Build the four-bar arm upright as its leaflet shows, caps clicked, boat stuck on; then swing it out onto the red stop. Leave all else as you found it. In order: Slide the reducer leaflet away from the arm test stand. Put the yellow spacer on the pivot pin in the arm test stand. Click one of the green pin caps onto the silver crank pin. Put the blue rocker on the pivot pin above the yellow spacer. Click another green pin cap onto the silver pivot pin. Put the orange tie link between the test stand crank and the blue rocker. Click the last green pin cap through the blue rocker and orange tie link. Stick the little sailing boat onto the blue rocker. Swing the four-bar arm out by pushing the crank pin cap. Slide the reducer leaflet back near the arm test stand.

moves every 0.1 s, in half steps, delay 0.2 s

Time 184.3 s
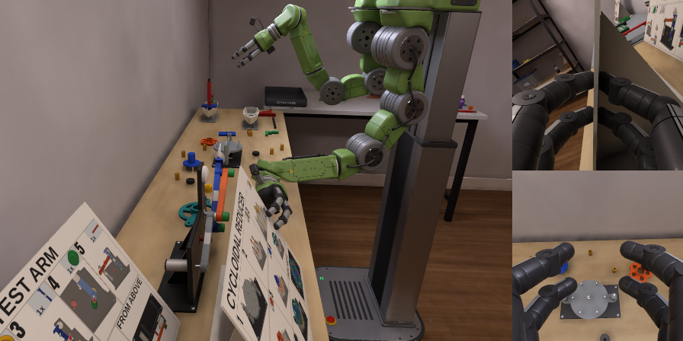C523 R484544627421561502502500600039t518473647i518528646m482528647r482472647e575570624 L510606438499501400414550502000t518504645i518492646m482492646r482504645e585594520

L501500552
L502500546
L502500538
L502500522
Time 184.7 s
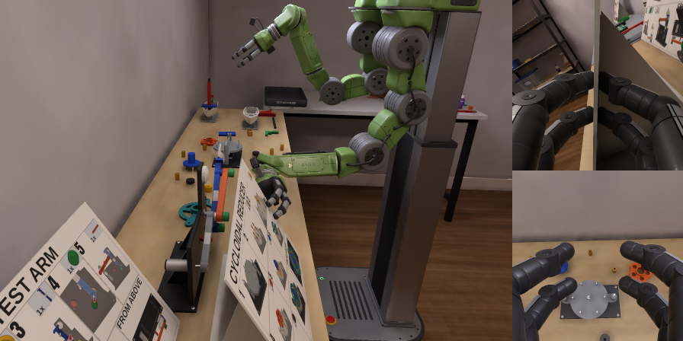C523 R484544628421561502502500600039t518473647i518528646m482528647r482472647e575570624 L510606449499501400414550501000t518504645i518492646m482492646r482504645e587594522

hold
hold
Lt500470478i500544467m500543465r500461468
Lt500476484i500535477m500535476r500468477
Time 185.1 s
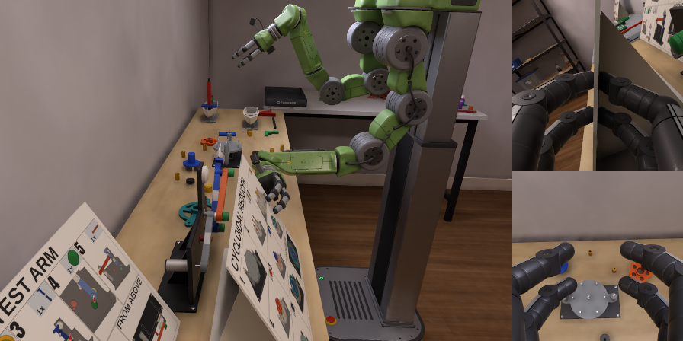C523 R484544628421561502502500600039t518473647i518528646m482528647r482472647e575570624 L510606454499501400414550501000t518504645i518492646m482492646r482504645e587594522

Lt500491496i500514494m500514494r500488494
Lt500501500i500500501m500500501r500501500
Lt500501500i500499500m500499500
Lt500501499i500499499m500499499r500501499
Lt500501499i500498499m500498499r500501499
Lt500506500i500495500m500495500r500506500
Lt500513501i500488500m500488500r500513501
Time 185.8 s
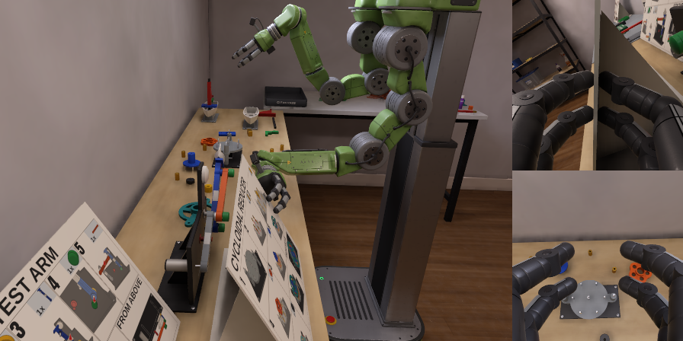C523 R484544628421561502502500600039t518473647i518528646m482528647r482472647e575570624 L511606455499501400414550501001t519507646i518490647m482490647r482507646e587594522

Lt500517501i500484500m500484500r500517501
Lt500515500i500486500r500516501
Lt500509500i500492500
hold
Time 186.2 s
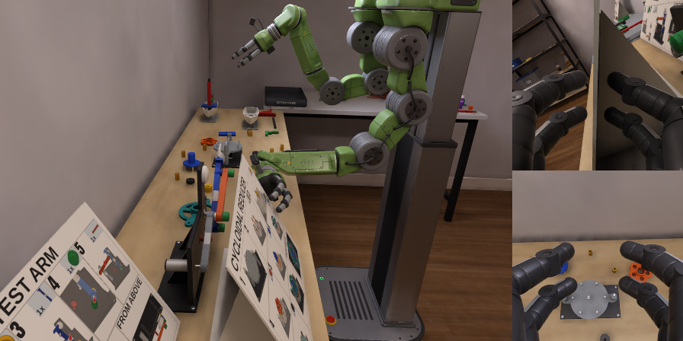C523 R484544628421561502502500600039t518473647i518528646m482528647r482472647e575570624 L511607454499501400414550501023t519519647i518480646m482480646r482517646e587594522

hold
hold
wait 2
L501498506
L501496530
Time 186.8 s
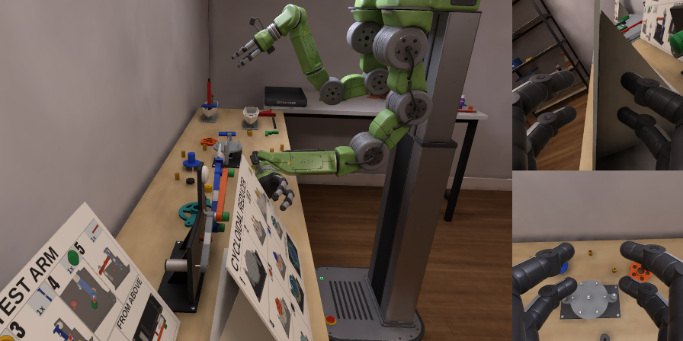C523 R484544628421561502502500600039t518473647i518528646m482528647r482472647e575570624 L511607454499501400414550501039t519527646i518472646m482472646r482528647e587594522

L499492556502504500500
L491470573512516499500
L483444578520528498500
L477426574528540497500
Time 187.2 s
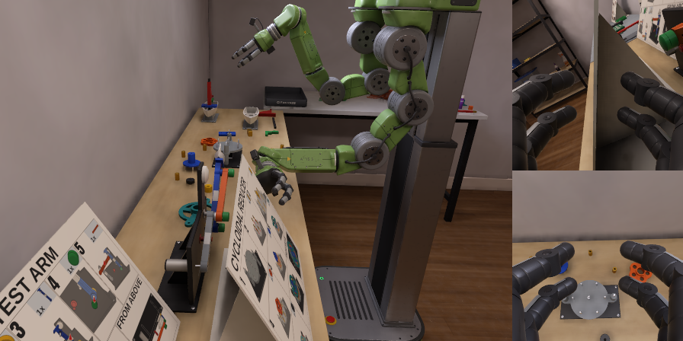C523 R484544627421561502502500600039t518473647i518528646m482528647r482472647e575570624 L510606462497503400414551504039t519527646i518472646m482472646r482528647e588594523

L472416571530546497500
L470412567532548497500
L468414567532548497500
L466414565532548497500
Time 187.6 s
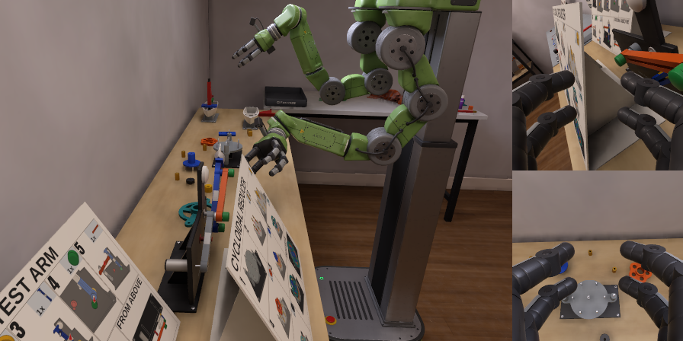C523 R484543628421561502502500600039t518473647i518528646m482528647r482472647e575570624 L504591478469523408421548539039t519528647i518472646m482472646r482528647e597590523

L466412567532550497500
L468412567532550497500
L470412565532550497500
L468412565534550499500
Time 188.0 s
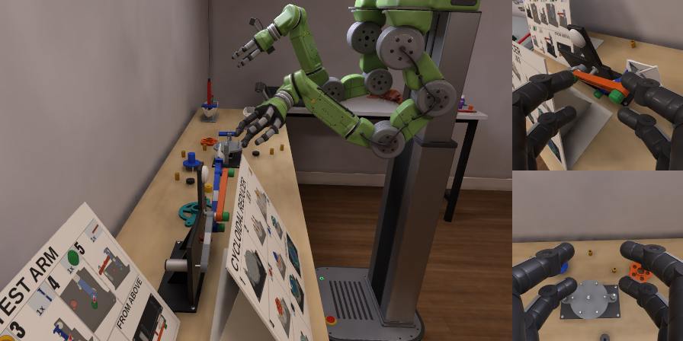C523 R484544628421561502502500600039t518473647i518528646m482528647r482472647e575570624 L496574493441543431442537573040t519528647i518472646m482472646r482528647e599585523

L466412565534550499500
L468414565532550497500
L470418561532548497500e421458493
L473428553528542497500e415468488
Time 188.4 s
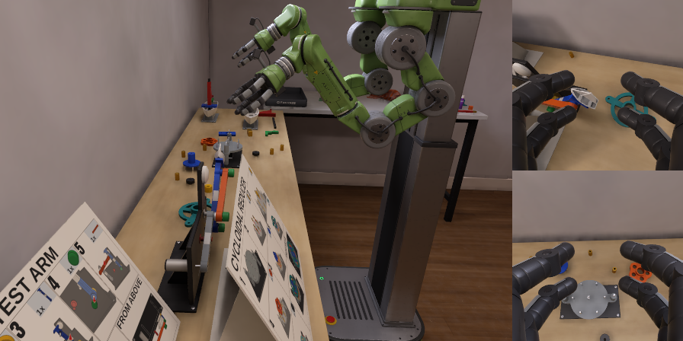C523 R484544628421561502502500600039t518473647i518528646m482528647r482472647e575570624 L488557508425557467473518594040t519528647i518472646m482472646r482528647e590578524

L478440542522534500500e422476485
L488462525512520501500e453486490
Le481494494
L504496502502502500500
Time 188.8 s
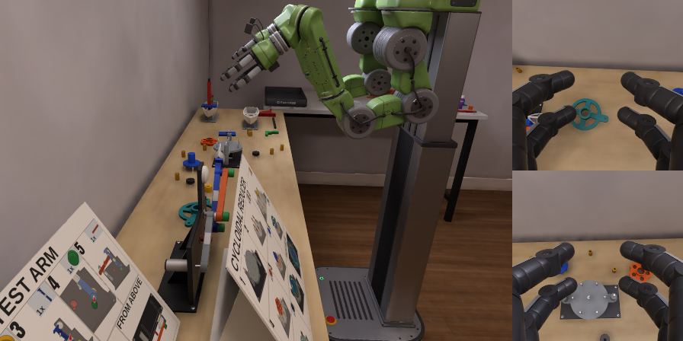C523 R484544628421561502502500600039t518473647i518528646m482528647r482472647e575570624 L482544519421562498499501600040t519528647i518472646m482472646r482528647e574570522

hold
hold
hold
hold
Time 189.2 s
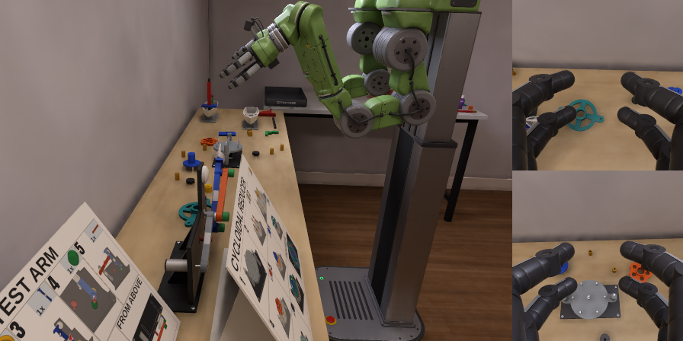C523 R484543628421561502502500600039t518473647i518528646m482528647r482472647e575570624 L483543520421562501501500600040t519528647i518472646m482472646r482528647e572570522

hold
L502500498
hold
hold
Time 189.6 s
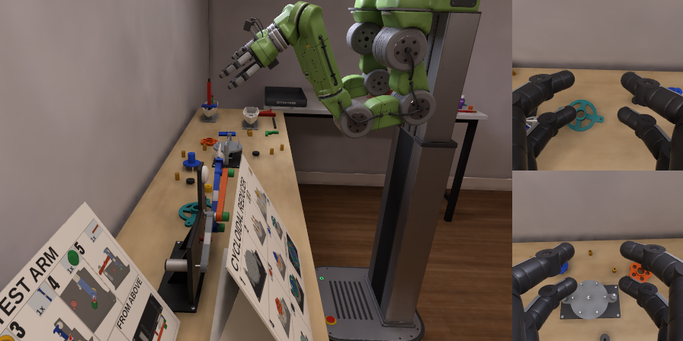C523 R484544628421561502502500600039t518473647i518528646m482528647r482472647e575570624 L482543520421562501501500600040t519528647i518472646m482472646r482528647e572570522

hold
hold
hold
hold
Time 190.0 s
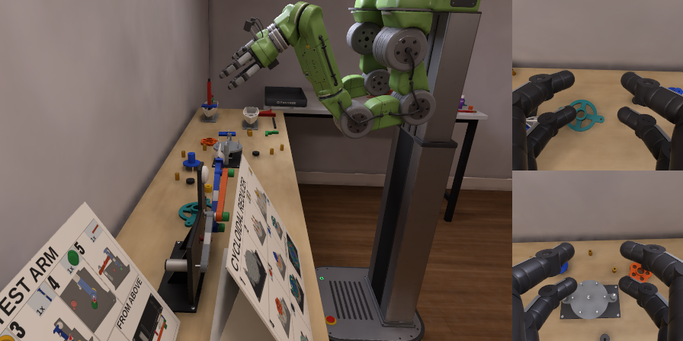C523 R484544628421561502502500600039t518473647i518528646m482528647r482472647e575570624 L482543519421562500501500600040t519528647i518472646m482472646r482528647e572570521

hold
hold
hold
hold
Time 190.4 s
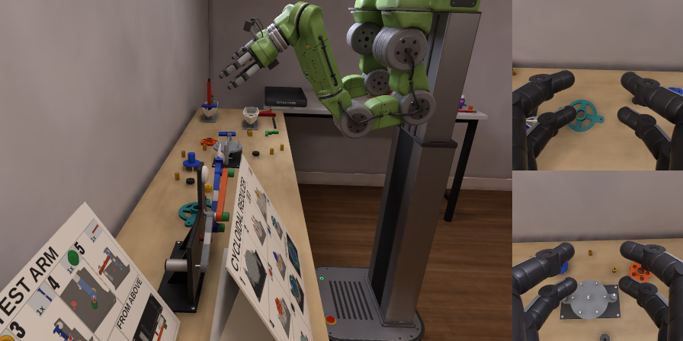C523 R484544628421561502502500600039t518473647i518528646m482528647r482472647e575570624 L482543519421562500501500600040t519528647i518472646m482472646r482528647e572570521

done
